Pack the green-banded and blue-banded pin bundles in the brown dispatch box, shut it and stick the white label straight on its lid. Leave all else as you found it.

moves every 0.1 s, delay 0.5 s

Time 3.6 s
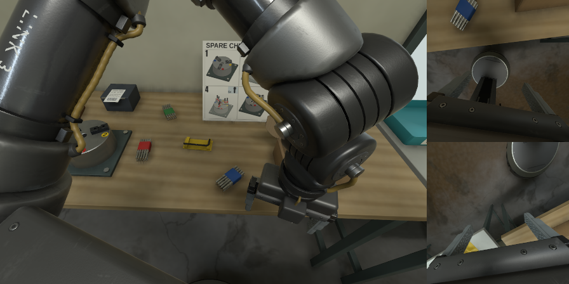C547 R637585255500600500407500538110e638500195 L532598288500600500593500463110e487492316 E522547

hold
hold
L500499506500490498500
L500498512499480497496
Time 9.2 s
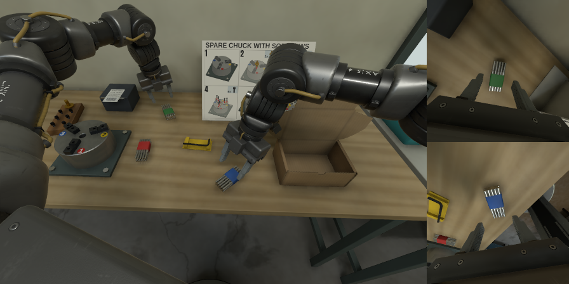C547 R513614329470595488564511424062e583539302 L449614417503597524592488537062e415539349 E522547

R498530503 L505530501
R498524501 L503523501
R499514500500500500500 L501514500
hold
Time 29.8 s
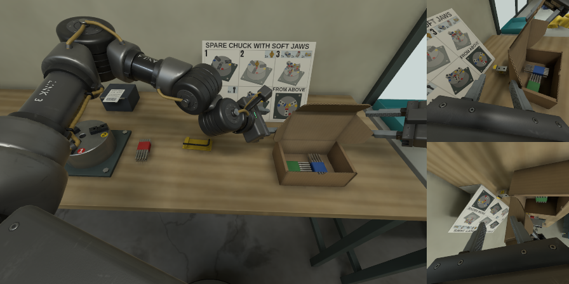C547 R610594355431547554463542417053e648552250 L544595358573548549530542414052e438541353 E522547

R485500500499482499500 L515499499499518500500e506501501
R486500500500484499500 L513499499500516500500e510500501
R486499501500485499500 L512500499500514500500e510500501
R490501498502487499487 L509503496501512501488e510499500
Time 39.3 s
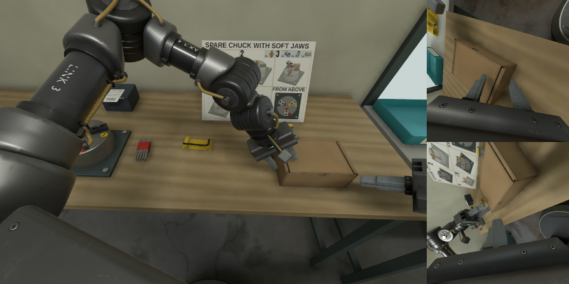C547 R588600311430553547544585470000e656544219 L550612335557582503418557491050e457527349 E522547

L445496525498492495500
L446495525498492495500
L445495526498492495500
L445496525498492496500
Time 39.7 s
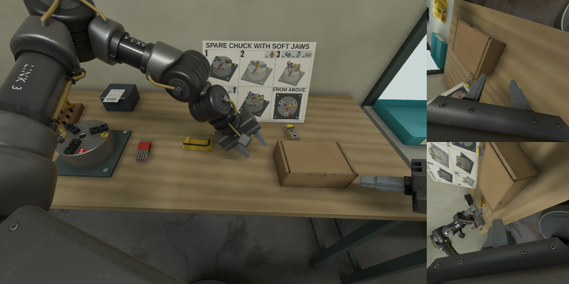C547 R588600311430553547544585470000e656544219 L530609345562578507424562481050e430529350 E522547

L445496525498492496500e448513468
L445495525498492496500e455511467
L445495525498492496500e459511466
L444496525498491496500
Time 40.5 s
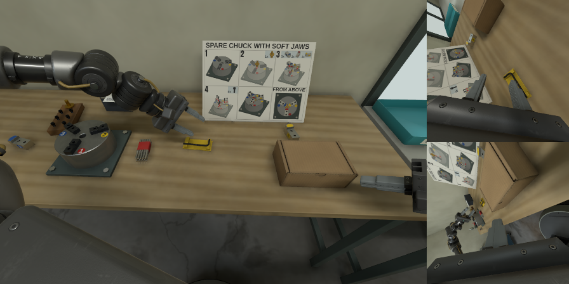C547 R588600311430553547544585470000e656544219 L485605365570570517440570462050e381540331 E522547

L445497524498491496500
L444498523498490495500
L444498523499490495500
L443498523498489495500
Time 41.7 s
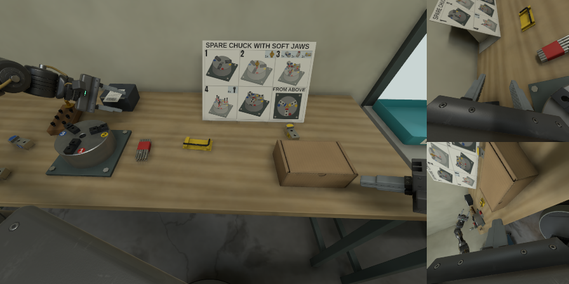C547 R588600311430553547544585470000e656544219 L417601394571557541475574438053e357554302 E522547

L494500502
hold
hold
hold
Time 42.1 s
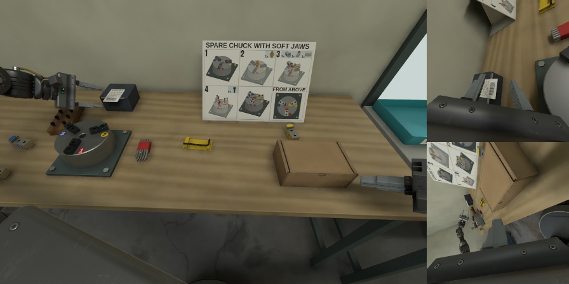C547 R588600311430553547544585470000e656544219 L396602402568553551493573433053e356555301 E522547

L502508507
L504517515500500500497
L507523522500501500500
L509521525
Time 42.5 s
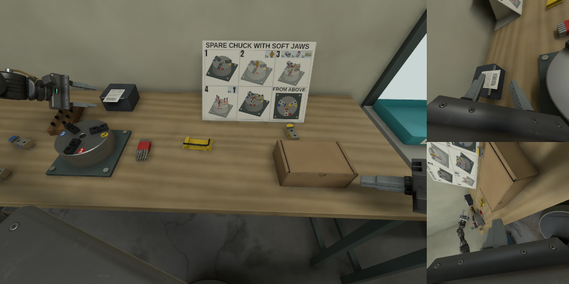C547 R588600311430553547544585470000e656544219 L392603403567552553497573432053e356555301 E522547

L510515524500500500496
L509508520
L506503512
hold
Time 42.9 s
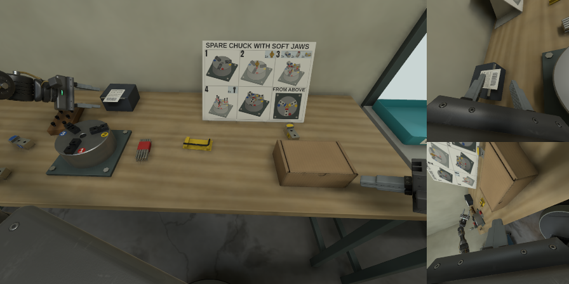C547 R588600311430553548544585470000e656544219 L393607407567552553497573432050e358555304 E522547

hold
L500499499500500500460
L500499500500500500460
L500500500500500500468
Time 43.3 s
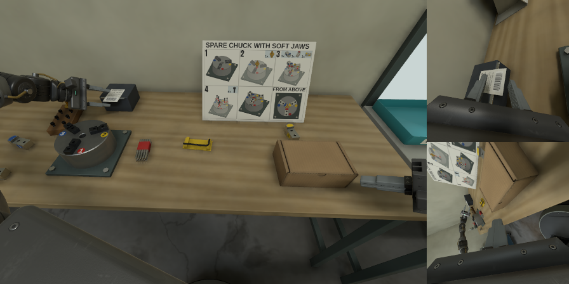C547 R588600311430553547544585470000e656544219 L396612416567552552497573431046e364555314 E522547

hold
hold
hold
hold
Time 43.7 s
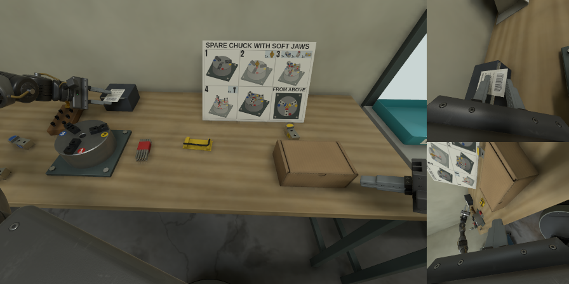C547 R588600311430553547544585470000e656544219 L397612416567553552497573431026e365555316 E522547

hold
L500493497
L500481496
L500468495
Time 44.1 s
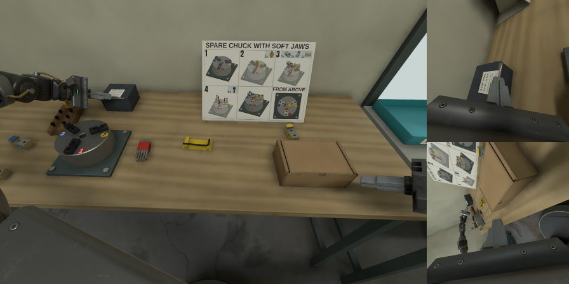C547 R588600311430553547544585470000e656544219 L397611417567552553497574433000e365555316 E522547

L502464496
L513468499503501499500
L527475502505502498500
L541483499507503497500
L552488494507503497500
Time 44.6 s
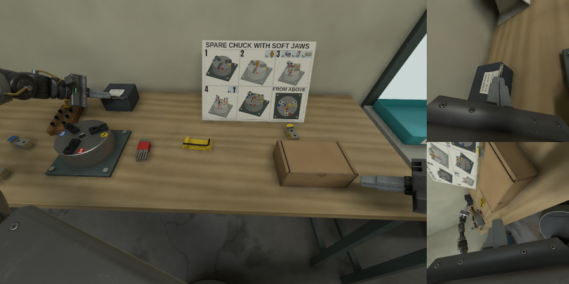C547 R588600311430553547544585470000e656544218 L397609416567552553497573432000e364554314 E522547

L556493487507502497500
L557494483506501498500
L556496481505501498500
L556497480505501499500
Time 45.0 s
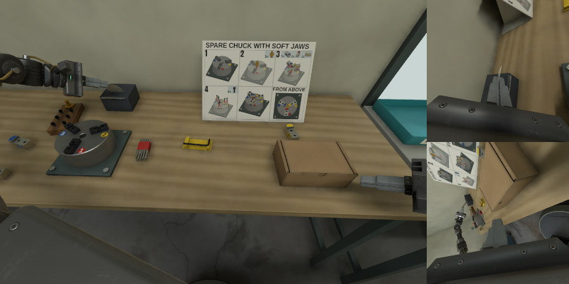C547 R588600311430553547544585470000e656544219 L401596416568550554497575434000e362551312 E522547

L555499479504501499500e502498503
Re499498501 L555499478504500499500e505496507
L554499477503500499500
L553499477503500500500
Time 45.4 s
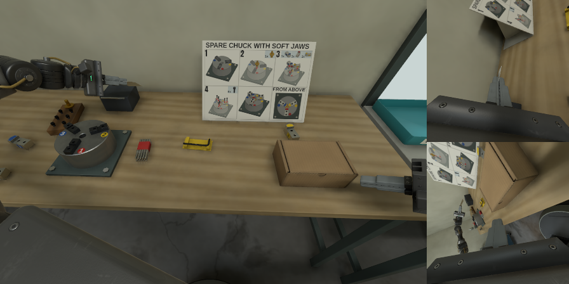C547 R588600311430553547544585470000e656544219 L423593411571542556498581442000e360553309 E522547

L553500476503500500500
L553501476503500500500
L554501475503500500500e521496526
L553500476503500500500e523494528
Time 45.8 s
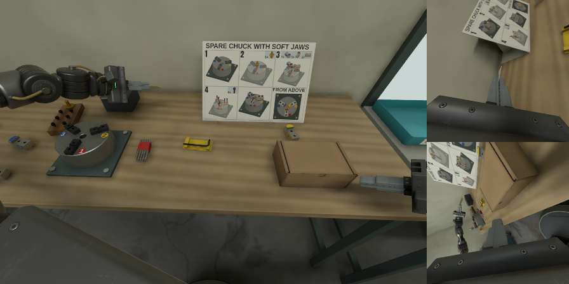C547 R588600311430553547544585470000e656544219 L442592404572538558499584446000e361553310 E522547

L552501475503500500500e529494531
L553502474e533497533
L553502474502500500500e538501534
L553502475502499500500e543503535
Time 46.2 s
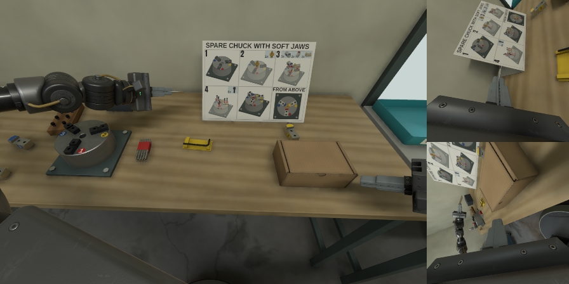C547 R588600311430553547544585470000e656544219 L464592395572535560499587450000e366552317 E522547

L552502475503499500500e548505534
L552503474e553505532
L551503473502500501500e556506529
Re500502499 L552503473503499501500e563508528
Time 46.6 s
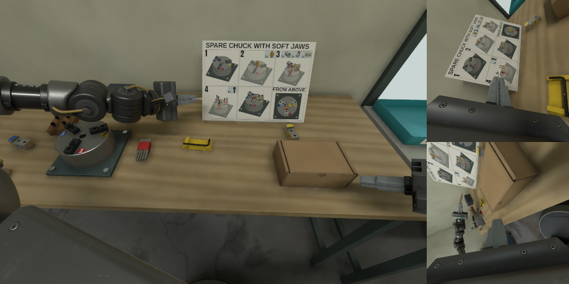C547 R588600311430553547544585470000e656544219 L488592383572533561499588453000e377550329 E522547

L552503473
R500502501 L552506473502499500500
R499498512499498497500 L553502473502499500500e570503514
R498500523498495494500 L551505472502499501500e570505510
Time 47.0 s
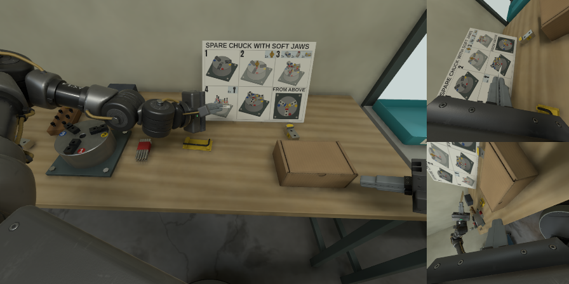C547 R588600311430553547544585470000e656544219 L509593373571531563499590456000e396551343 E522547

R497499537497492492500 L549505474502499501500e561529502
R496500545496490491500 L547507476502499501500e553552496
R495500551495489489500 L546507476502499500500e552548491
R495499554495489488500 L547506475502499500500e556528489
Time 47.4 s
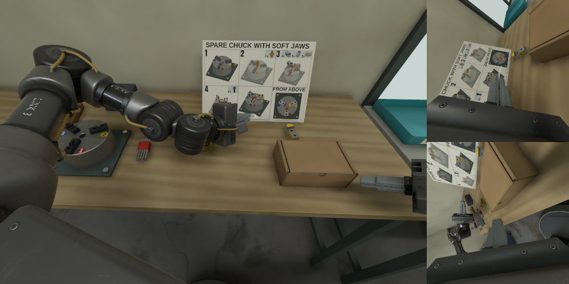C547 R588600311430553547544585470000e656544219 L529594362570530565499591459000e421554352 E522547

R496500552495488487500 L548508473502499500500e559511486
R497502549495486486500 L547510472502499501500e558502485
R498504535495487487500 L539509477502500501500e547499486
R499504520496490489500 L527509484502500500500e536498487
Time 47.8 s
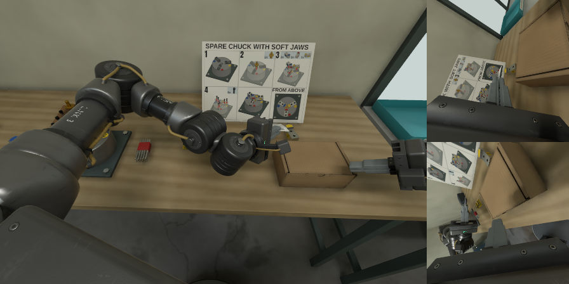C547 R587601322431560540553580472000e651538237 L547597353569529566499592461000e447566354 E522547

R500503507497495493500 L515504491e522497492
R501500501499498497500 Le508499497
R501500499
hold
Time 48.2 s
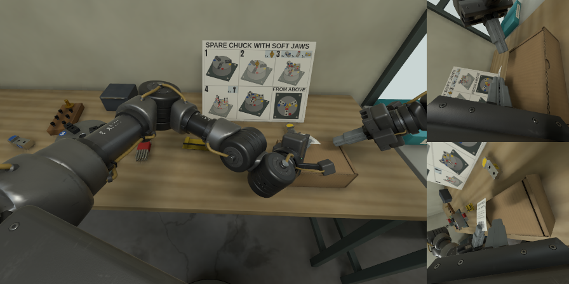C547 R586600342436573524570568476000e636529265 L567599342568527568499593464000e470573348 E522547

L499501501
hold
hold
R494502500 L501505498500499500500
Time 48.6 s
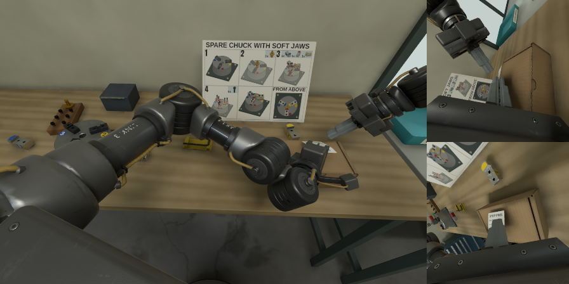C547 R585601350444582512580557482000e625525275 L577602336567526569499594466000e480572344 E522547

R488506501500499500500 L501510497500498500500
R483510501 L501513496
R483512501 L500512495
R484514500 L499512495
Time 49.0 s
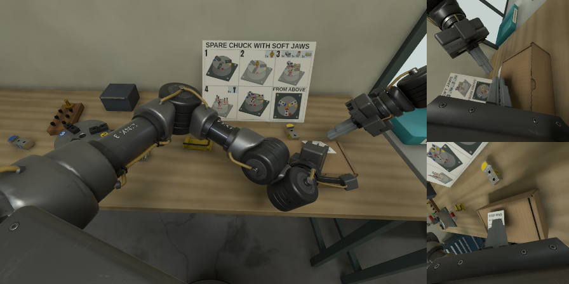C547 R585602350444582512580557482000e625525275 L577602336568526569499594466000e480572344 E522547

R487515500 L499511496
R491515500 L500508498
R493513500
R496512500
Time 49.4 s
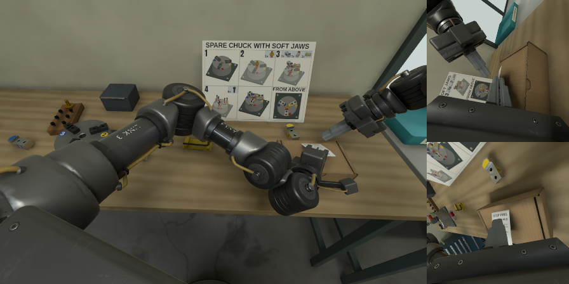C547 R581604350444582512580557483000e624526277 L577606336566526570499594466000e482572343 E522547

R498509500
R500506500
R500505500
hold
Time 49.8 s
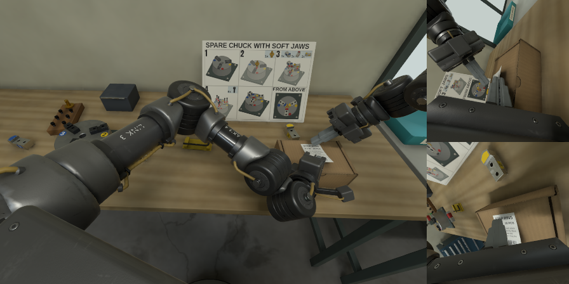C547 R576610350444582512580557483000e624530279 L577610334566526570500594466000e485570342 E522547

hold
L500500499500500500510
L500500499500500500509
hold
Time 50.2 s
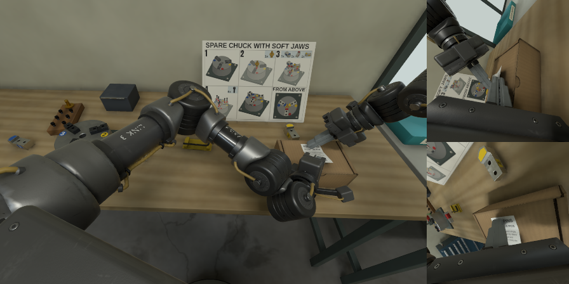C547 R575613350444582512580557483000e624532280 L577610334566526570499594466000e485570343 E522547

hold
L500500498
R500503500 L499498496
L499498490
L499498483
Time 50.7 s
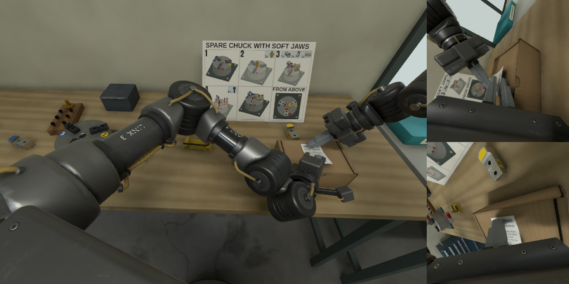C547 R575613350444582512580558483000e624532280 L577610334566526570499594466008e485570343 E522547

R500501499 L500496477
R500499499 L500493475
R500496496 L492487477500500500520
R501493490 L477480481e490514501
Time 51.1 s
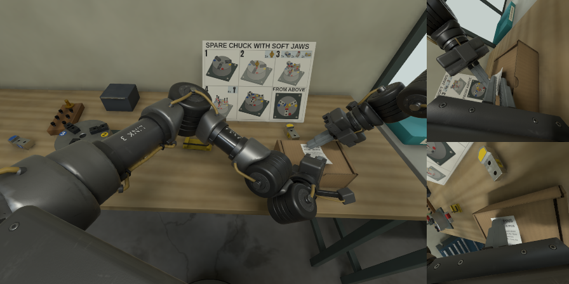C547 R575613350444582512580558483000e624532280 L577610333566526570499594466009e485571342 E522547

R500493485 L465476488500500500540e480511507
R499498482 L459476495500500500540e473507511
R498505484 L466482500500500500528
R499509491 L482490502
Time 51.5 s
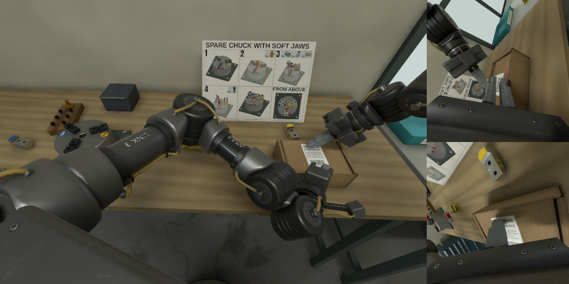C547 R575613350444582512580557483000e624532279 L576608324566526570499594466009e487576339 E522547

R500509496
R501506499
hold
hold
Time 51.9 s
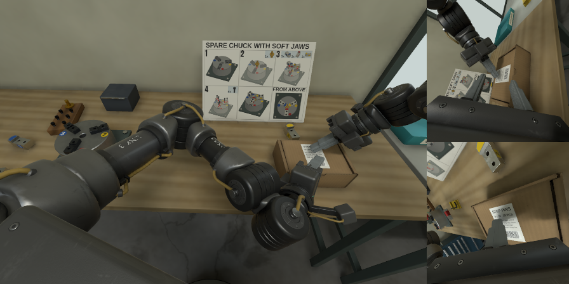C547 R575611344444582512580557483000e627530276 L563599319566527570499594465060e480582342 E522547

R501500498
R501495495
R501493488
R500494480e510491486
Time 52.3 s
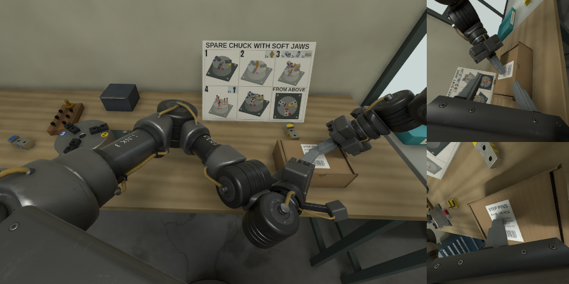C547 R575613343444582512580558484000e629531274 L560597320566527570499594465066e477582343 E522547

R499500479
R499508485
R499511493
R500508498
hold
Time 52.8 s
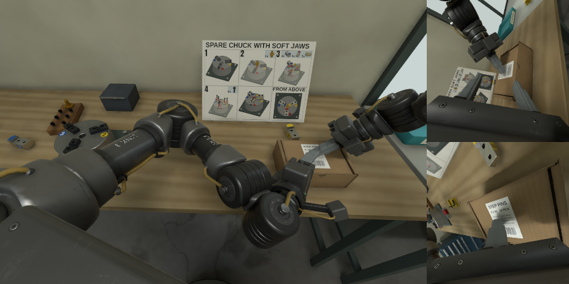C547 R575612341444582512580557483000e630530272 L560597320566527570499594465066e477582343 E522547

hold
R503490499
R508476498499500500532
R519462495500500500500
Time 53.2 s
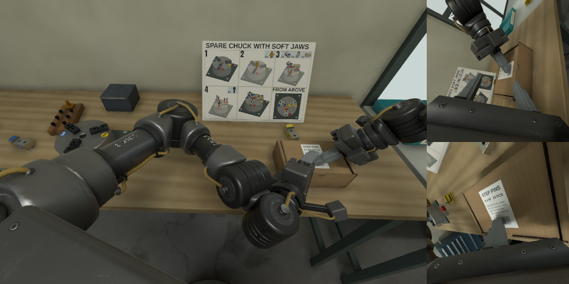C547 R575614335444582512580557483000e633530269 L560597320566526570499594466066e477582343 E522547

R528458491500500500540
R536458488500500500540
R538462487500500500540
R533468489500500500540e507487478
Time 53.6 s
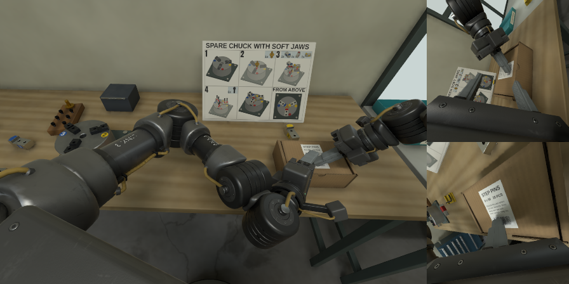C547 R575613334444582512580557483000e633530268 L560598320566526570499594466066e477582343 E522547

R524476492500499500533
R512487495
R505495498
R500500500
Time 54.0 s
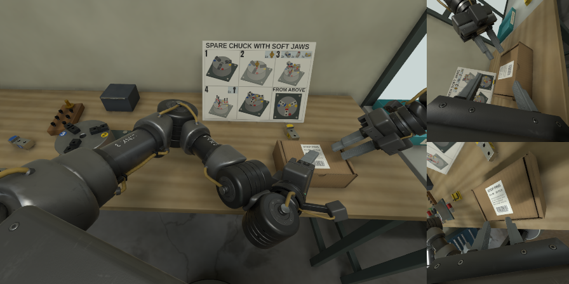C547 R585597331444582512580557483040e636521260 L560597320566526570499594466066e477582343 E522547

hold
hold
hold
hold
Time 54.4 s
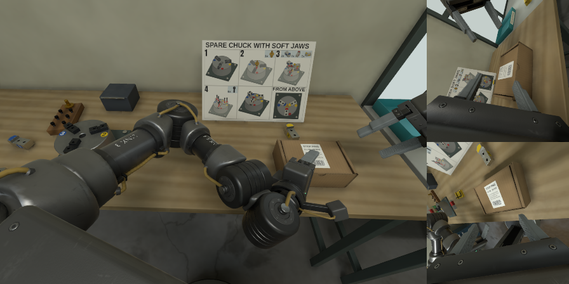C547 R595587328444582512580558484088e638516253 L560597320566526570499594466066e477582343 E522547

hold
hold
hold
hold
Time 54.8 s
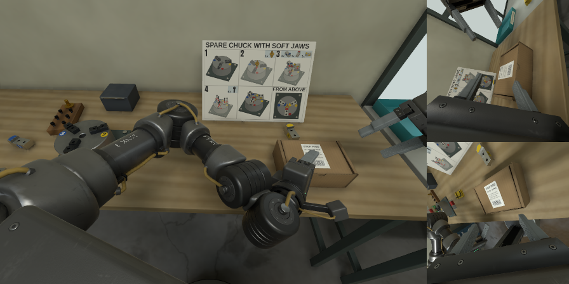C547 R596587327444582512580557484088e638516253 L560597320566527570499594465066e477582343 E522547

hold
hold
hold
hold
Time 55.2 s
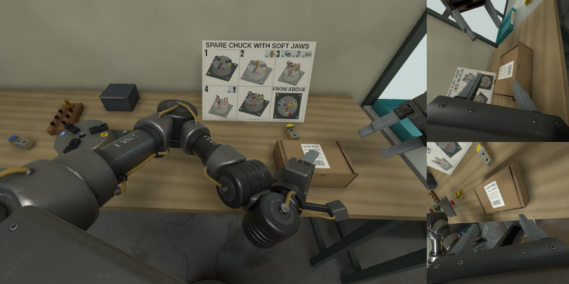C547 R596587327444582512580557484088e638516253 L560597320566527570499594465066e477582343 E522547

hold
hold
hold
hold
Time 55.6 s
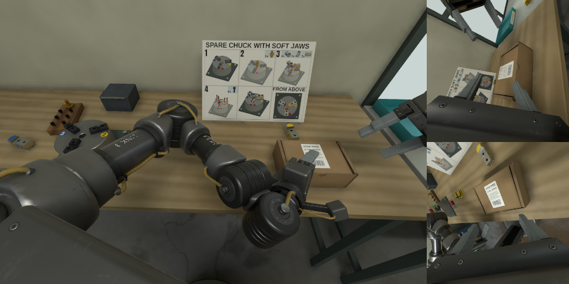C547 R596587327444582512580557484088e638516253 L560597320566527570499594465066e477582343 E522547

done
